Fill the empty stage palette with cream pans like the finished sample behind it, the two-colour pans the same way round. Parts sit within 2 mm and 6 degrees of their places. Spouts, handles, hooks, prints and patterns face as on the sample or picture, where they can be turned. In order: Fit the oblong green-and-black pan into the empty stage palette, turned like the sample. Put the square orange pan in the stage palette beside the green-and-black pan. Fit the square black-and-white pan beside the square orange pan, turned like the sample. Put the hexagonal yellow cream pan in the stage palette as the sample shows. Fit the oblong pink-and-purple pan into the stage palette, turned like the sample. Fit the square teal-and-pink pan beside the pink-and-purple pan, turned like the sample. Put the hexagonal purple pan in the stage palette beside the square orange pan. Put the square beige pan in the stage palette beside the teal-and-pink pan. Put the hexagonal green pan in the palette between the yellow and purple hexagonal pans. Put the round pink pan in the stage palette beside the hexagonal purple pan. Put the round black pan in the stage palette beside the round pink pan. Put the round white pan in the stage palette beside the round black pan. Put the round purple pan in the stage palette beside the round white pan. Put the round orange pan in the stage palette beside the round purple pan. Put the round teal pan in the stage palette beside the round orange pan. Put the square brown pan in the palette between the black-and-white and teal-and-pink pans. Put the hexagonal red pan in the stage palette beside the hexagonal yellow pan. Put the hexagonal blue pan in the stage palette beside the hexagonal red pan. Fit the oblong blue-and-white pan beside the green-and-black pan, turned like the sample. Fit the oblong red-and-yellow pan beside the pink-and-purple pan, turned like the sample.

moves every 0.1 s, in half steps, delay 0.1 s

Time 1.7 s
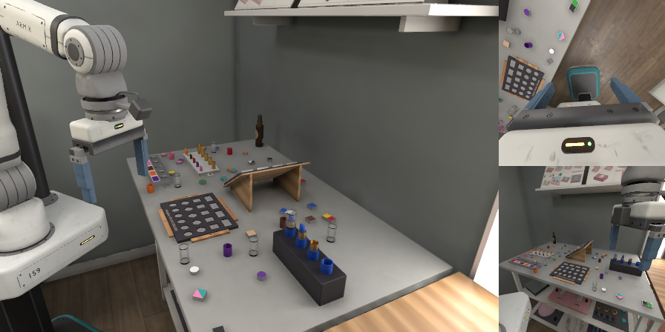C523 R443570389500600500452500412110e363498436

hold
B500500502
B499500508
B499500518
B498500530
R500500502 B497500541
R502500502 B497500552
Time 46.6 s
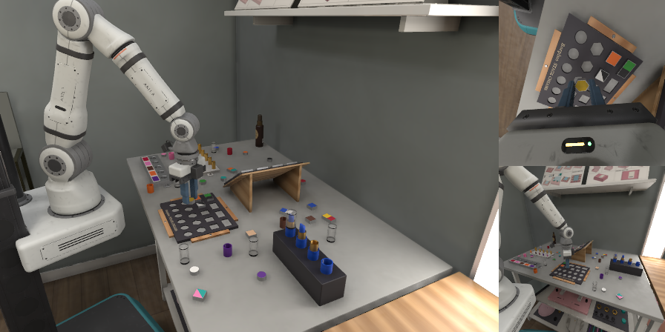C523 R458631478501600500555499583027e398502485

R508530487
R503518496
R500510500
hold
hold
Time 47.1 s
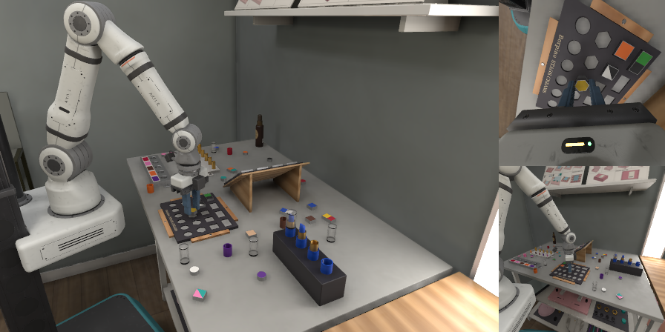C523 R459636476501600499557500582027e403504484

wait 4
R500502500
R500506500500498500500
R498510502
R498510502
R500510500
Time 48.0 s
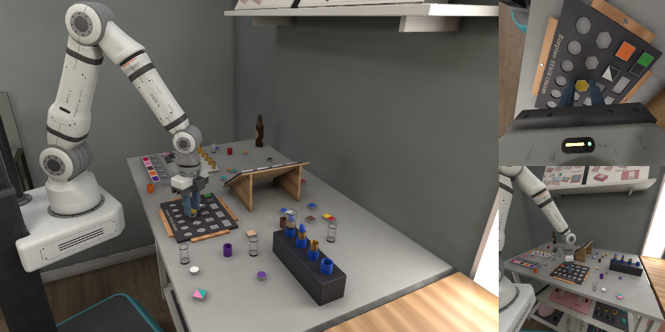C523 R459637477500600499557500582027e404504484

R502508498
hold
R500500500
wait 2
R500500500500500500510
R500500500500500500506
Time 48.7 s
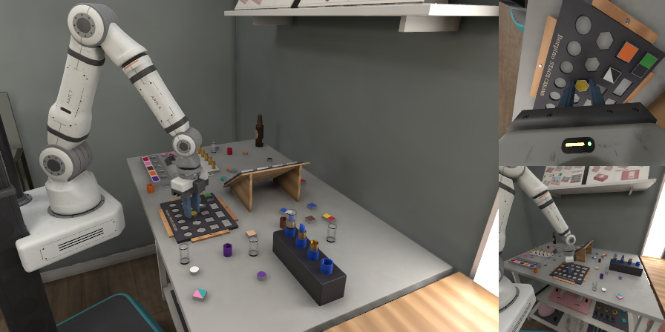C523 R459638476501600499557500582027e405505484

hold
hold
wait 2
R500486502
R497470508502500500514
R493460523502498500500
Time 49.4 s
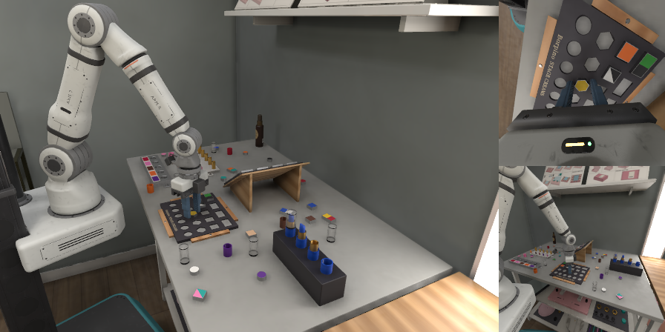C523 R459637477500600500557500582033e402504485

R488458543502496502500
R481460566501494504500
R476464586503492504500
R473470599503490506500
R471476607505490507500
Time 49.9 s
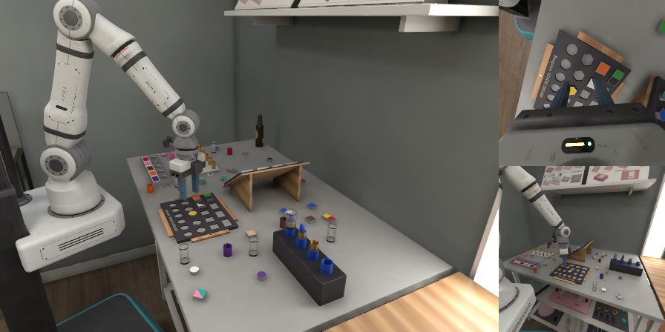C523 R455626493498600501552500585047e392500491

R471480611505490507500
R469484611505490507500
R469490611505488507500
R469494611505488507500
R471496611505490507500
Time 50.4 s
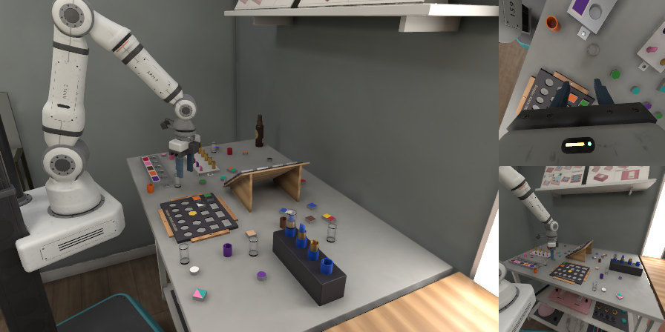C523 R448622519492600504545500590047e388499496

R471498611505490509500
R471502611503490508500
R471506611503490506500
R469508613505490507500
R469512611505490507500
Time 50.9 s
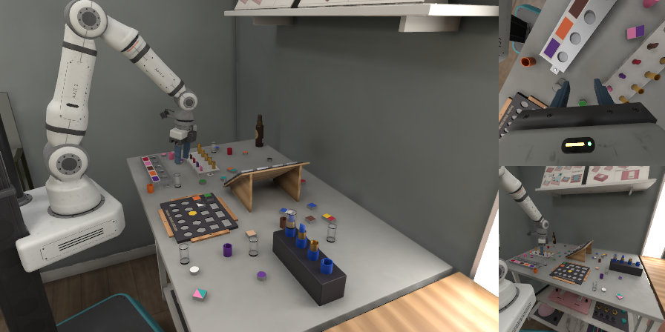C523 R439622550485599505535500594047e392502509

R471516611505490509500
R471518607503490508500
R475522596503490506500
R479526578503492504500
R487532555
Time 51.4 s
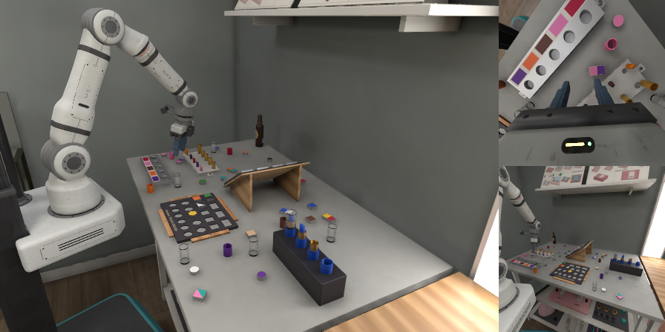C523 R432627577479598506526500597047e397508525

R493534533502498502500
R498528516
R499520504
hold
R500504498
